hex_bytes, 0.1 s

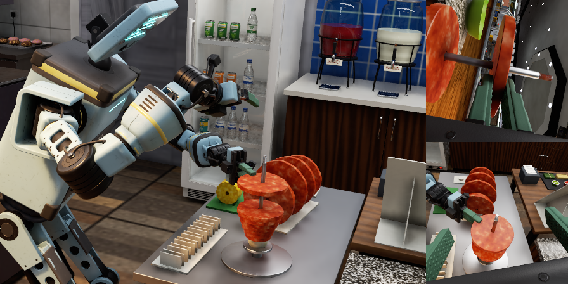R 73 356 1425, 50 43 75, 86 -36 -36, 110. L 150 617 1616, 45 1 -89, 0 -100 -1, 12. Base. Camera 869, 2 30 95, 100 -5 0

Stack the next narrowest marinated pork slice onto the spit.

800800800800800800000806744808800800800FFF800800800
